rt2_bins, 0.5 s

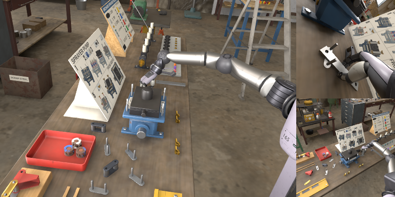R 508 -538 12, 0 0 -100, 93 36 0, 19, tips 13 23 104, 19 55 105, 6 55 105, -8 34 50. Base. Camera 806 553 677, -23 -82 -52, -97 22 8

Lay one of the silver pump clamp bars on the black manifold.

0 128 128 147 128 128 128 242 128 128 128 128 128 128 128 128 128 128 129 127 128 128 128
